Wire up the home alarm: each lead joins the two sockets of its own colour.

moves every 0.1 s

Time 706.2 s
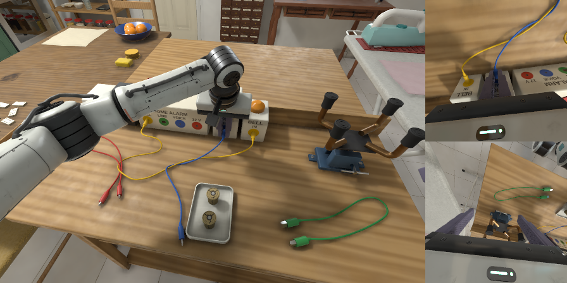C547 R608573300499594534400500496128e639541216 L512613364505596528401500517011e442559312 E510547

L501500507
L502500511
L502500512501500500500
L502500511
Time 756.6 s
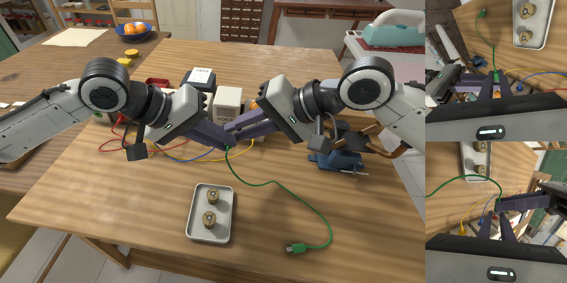C547 R512586337435569532430429512022e611564270 L513586329571568519430570512016e398567293 E510547

R512489497500498499500
R519485494500491495500
R523485490499482491500
R522492481500476489500
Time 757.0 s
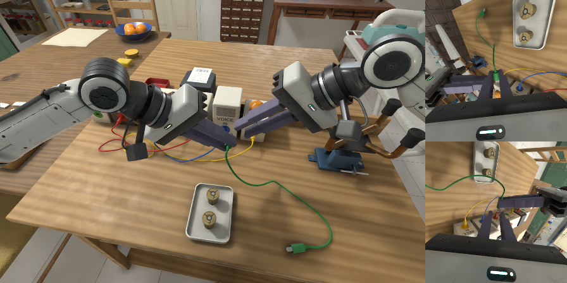C547 R520580335437574523424434502022e613559271 L513586329571567519430570512016e398567293 E510547

R519503472501474488503
R517511467502473487500
R516514465503473487500
R516515465505473487500
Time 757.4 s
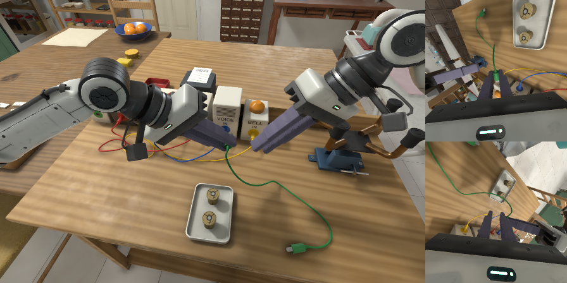C547 R527583323445583504419448473022e614555271 L513586329571567519430570512016e398567293 E510547

R517515466506473488500
R517515466507473488500
R517514467508473489500
R516514468509473491500
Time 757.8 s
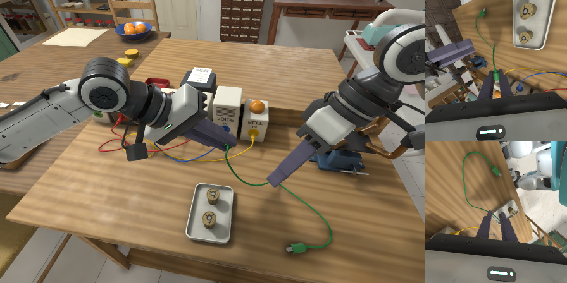C547 R535590306463593494433469432025e616554269 L513586329571567519430571512016e398567293 E510547

R516515468509473492500
R515515469510473492500
R515515469511473493500
R513516471512473495500
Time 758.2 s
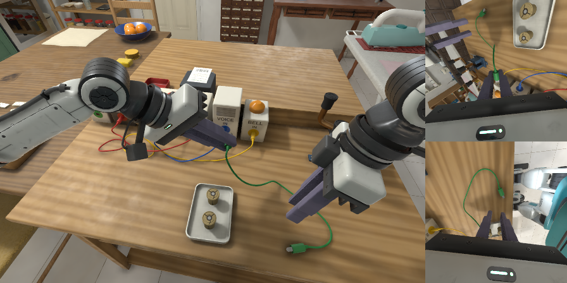C547 R541596294475597496460486409025e622555262 L513586329571567519430571512016e398567293 E510547

R511518474512473497503
R508522478512474498500
R504525484511476499500
R500523492508482500500
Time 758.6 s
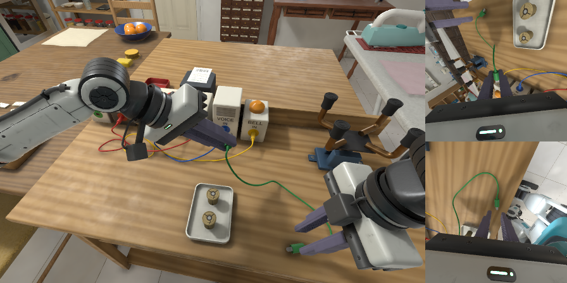C547 R546606283479598507503508400028e628558251 L513586329571567519430571512016e398567293 E510547

R497518498505489501500
R497509501502495500500
hold
R500500501500500500500
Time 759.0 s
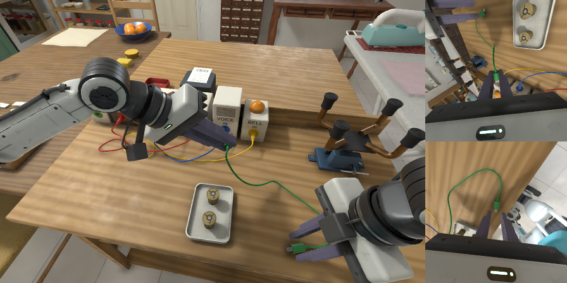C547 R545611283478597509513512402028e628560249 L513586329571568519430570512016e398567293 E510547

hold
hold
R496507500501500500497
R493515501502499500496
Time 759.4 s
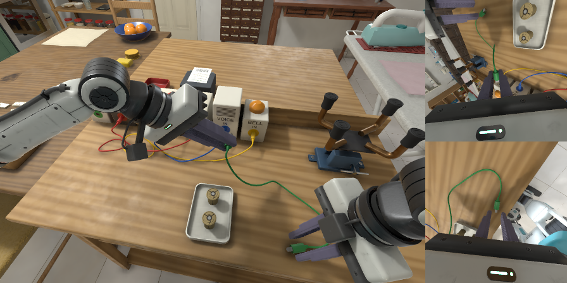C547 R545612283478597510513513402028e628561249 L513586329571567519430570512016e398567293 E510547

R491521502
R492523502
R494518502501500501500
R497511501
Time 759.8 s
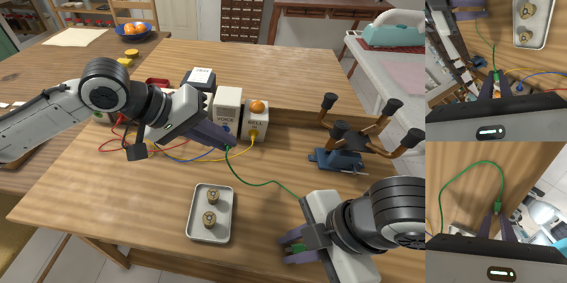C547 R541621284477597511514514402024e626566249 L513586329571568519430570512015e398567293 E510547

R499505500
R499504500500500500476
hold
hold
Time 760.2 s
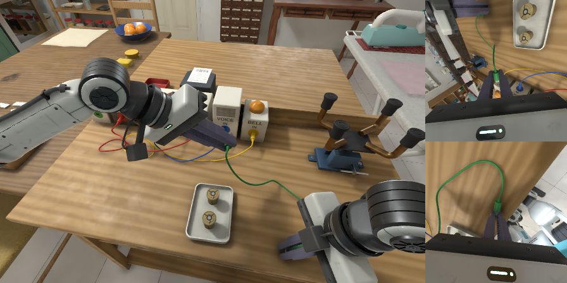C547 R541622283477597511514514402007e626567249 L513586329571567519430570512015e398567293 E510547

hold
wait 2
R500495503
R501486506499501500500
R503476516497504500500
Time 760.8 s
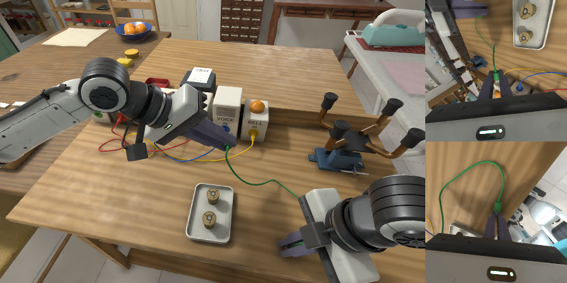C547 R541619284477597511514514402007e625565250 L513586329571568519430570512015e398567293 E510547

R504469527495507499500 L499500501
R504467534492510499500 L494501507500500502500
R503468538491514500500e486483530 L487502514501500506500
R501468539491518501500 L476504525502500511500
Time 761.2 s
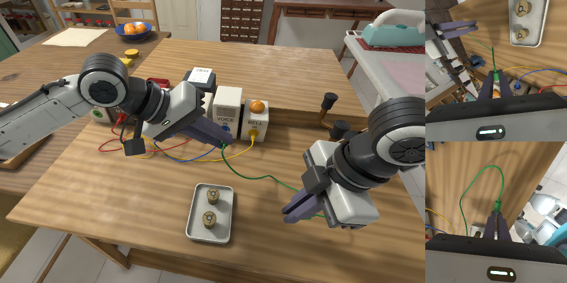C547 R542607296479598504502505400007e621559262 L511586331570569519428569512015e398565294 E510547

R499468538491520501500 L465507533503500516500e499481508
R497469538490522502500 L458509534503500518500
R495471536489525503500 L453510531503499519500
R493474531488527505500 L450512526504499519500
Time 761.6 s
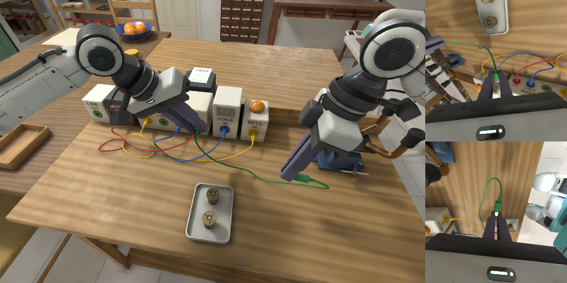C547 R541591315476597495466486407007e612553274 L492590346549584522413546515015e397558296 E510547

R492477526489528506500 L448514522504500519500
R491481521490528507500 L447516519503500519500
R489484518491528508500 L448518518503500519500
R488486516491528509500 L456522521503500518500
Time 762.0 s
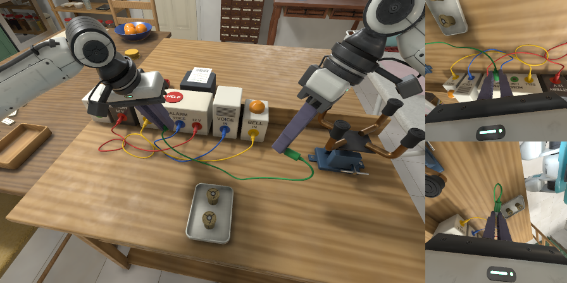C547 R537583325462592492433467433007e607550278 L469597355523593527403519517015e394554295 E510547

R488486515492528511500 L466525525503500517500
R488488514493528512500 L482522523503500512500
R488488513495528512500 L496515516502500507500
R487487514496528512500e511507489 L500508508
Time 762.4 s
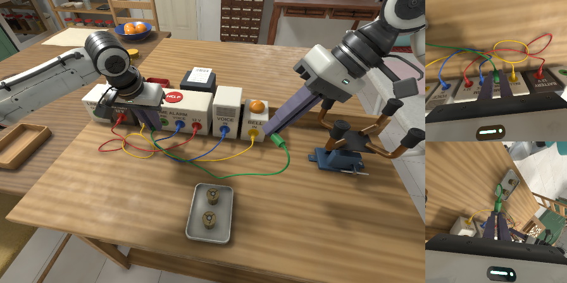C547 R531577331446584502420449470007e609553276 L460606364506595530402501518015e398556298 E510547

R488487515497528513500e512506488 L501502503
R489488515499527513500
R491488514500525512500
R493491511500519510500
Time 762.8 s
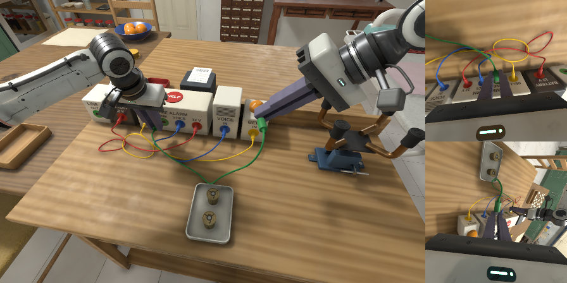C547 R527571338436573525425434504007e614556271 L460607365505595530402500517015e398556298 E510547

R495494507500512506500
R498497503500506503500
hold
hold
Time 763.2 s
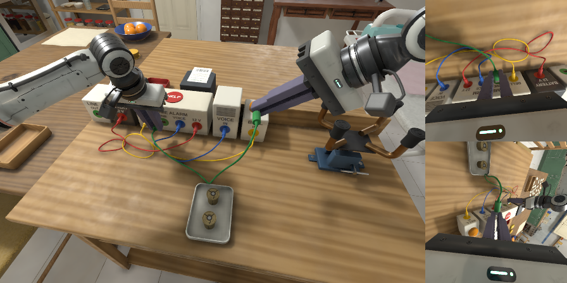C547 R525569339435569532430429512007e615557269 L460607365505595530402500517015e398556298 E510547

hold
L501500506
L502501512e506497505
L502509511
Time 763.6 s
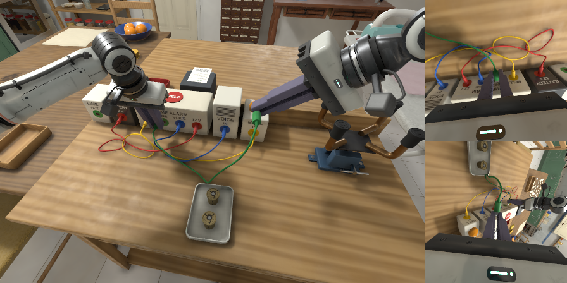C547 R525570339435569532430429512007e615557269 L461607367506595530402500517015e400555299 E510547

L501517507
L501517506
L501512507
L502506508
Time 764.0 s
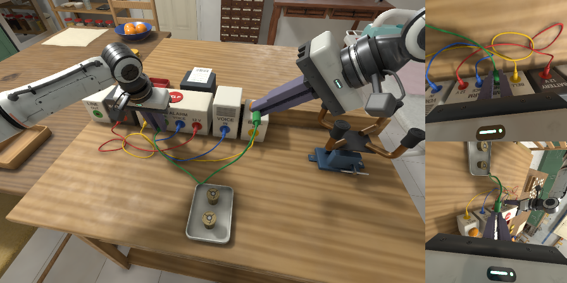C547 R525570339435569532430429512007e615557269 L461613370506595530402500517015e402557300 E510547

L501502508
L501501507
hold
hold
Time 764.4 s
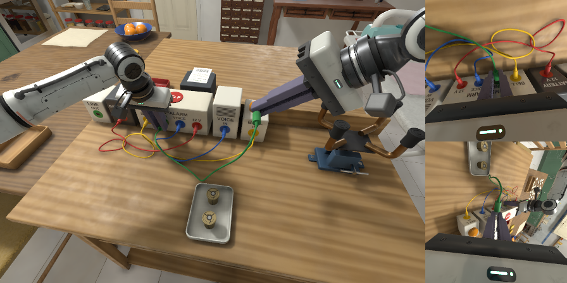C547 R525570339435569532430429512007e615557269 L461614372505595530402500518015e403558301 E510547

L501501508
L502501512
L502501513
L502501514
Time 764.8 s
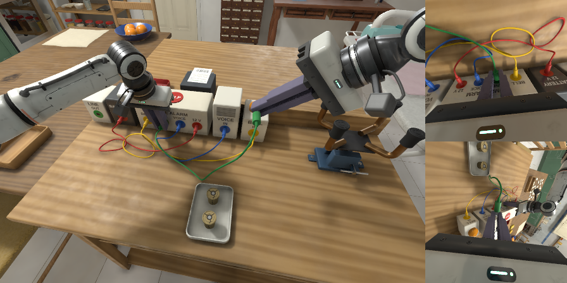C547 R525569339435569532430429512007e615557270 L462614374505596528402500518016e405557303 E510547

hold
L502501511503499499500
hold
hold
L501501507
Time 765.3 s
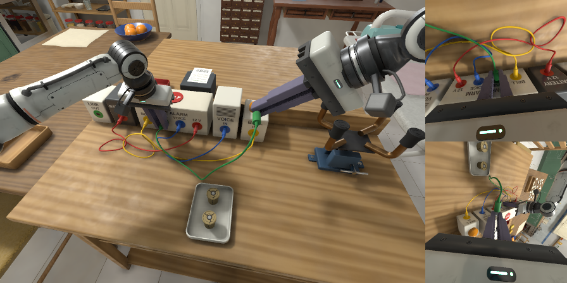C547 R525569339435569532430429512007e615557270 L462614374505596528401500517015e405557303 E510547

L501501505
L500501502
L500501499
hold
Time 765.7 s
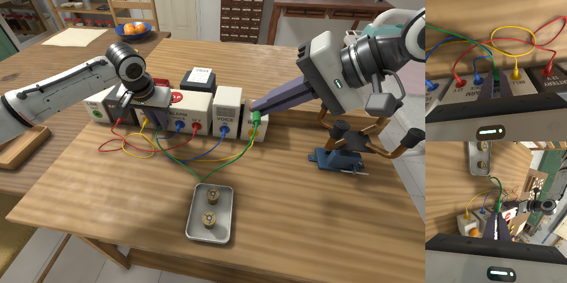C547 R525570339435569532430429512007e615557269 L462614373505595531401500517015e404558301 E510547

hold
L500500499
hold
L500500499500500500514
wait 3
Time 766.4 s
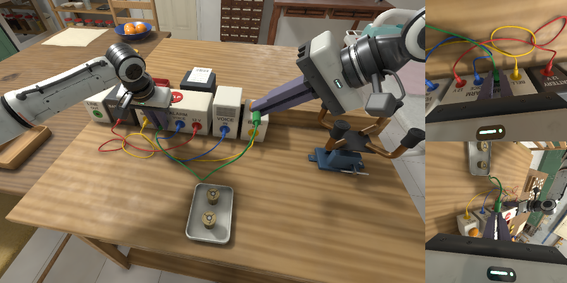C547 R525570339435569532430429512007e615557269 L462614373505595531401500517026e404558301 E510547

hold
hold
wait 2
R492497503 L499494497
R483493506 L499486492499500499500
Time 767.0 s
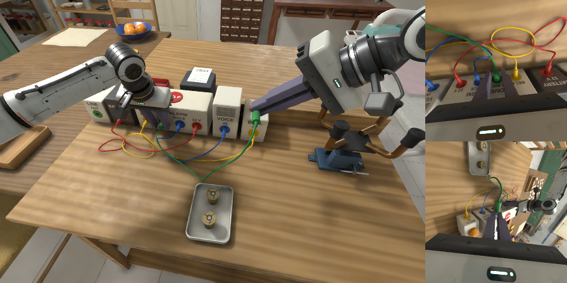C547 R524569340435569532430429512007e614557270 L461613372505595531401500517029e403558301 E510547

R470487510 L498475485499500495500
R459483514 L496466479499500491500
R451484514 L492462474498500488500e470486481
R449487513501501500500 L489461473497500485500
